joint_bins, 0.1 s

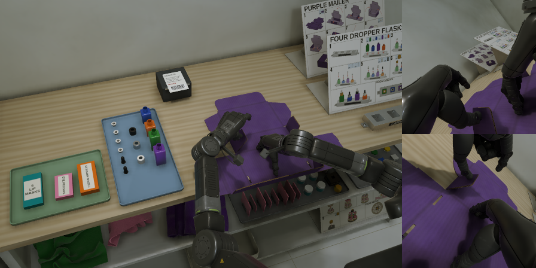R joints 76 7 -62 80 28 -86 55, 621 23 813, 2 0 -100, 100 4 2, 96, tips 15 -14 122, 21 106 124, 4 106 124, -13 106 122, -28 104 102. L joints 67 21 -36 58 105 -44 -62, 726 73 887, 41 -58 -70, -40 58 -71, 34, tips 15 -13 124, 14 -80 126, 7 -44 74, -10 -40 66, -21 -39 60. Torso joints 179. Base. Camera -89 526 1838, 64 -23 -73, -32 -95 2

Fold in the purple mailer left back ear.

128 128 128 128 128 128 128 239 128 128 128 128 128 128 128 128 128 128 128 128 128 128 128 125 123 128 126 127 131 124 85 128 128 128 128 128 128 128 128 128 128 128 128 128 128 128 128 128 128 128
